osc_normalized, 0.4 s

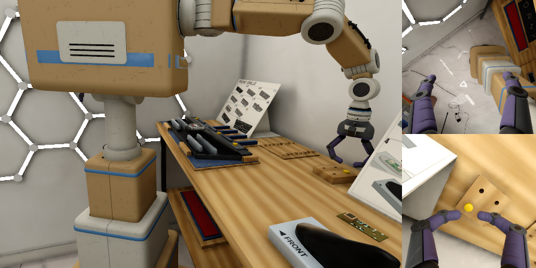R 50 -733 49, 0 0 -100, 54 84 0, 28, tips 0 -22 130, 0 22 131. L 255 256 171, 0 0 -100, 0 -100 0, 126, tips 0 75 146, 0 -74 147. Base. Camera -697 -392 328, 95 16 -27, 18 -98 3

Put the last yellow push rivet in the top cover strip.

[0.006, -0.002, -0.156, 0.000, 0.000, 0.000, 0.56, 0.000, 0.000, 0.000, 0.000, 0.000, 0.000, 0.000, 0.000, 0.000, 0.000, 0.000, 0.000, -1.00, 0.000, 0.000, 0.000, 0.000, 0.000, 0.000, 0.000, 0.000, 0.000]
